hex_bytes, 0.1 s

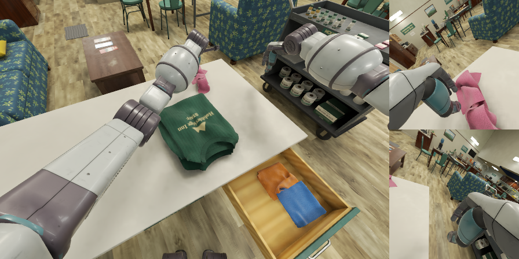R 391 489 766, 1 99 14, 6 -14 99, 31, tips 21 33 153, 30 83 155, 6 84 155. L -7 550 809, -1 100 2, 31 3 -95, 28, tips 22 -34 153, 30 -82 155, 6 -82 155. Base. Head 0 55. Camera 1426, 0 82 57, 100 0 0

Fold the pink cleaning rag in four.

800800800800800800BDD8008008008008008008008008008067FC846800800800C30800800800800800800800800800800800800800800
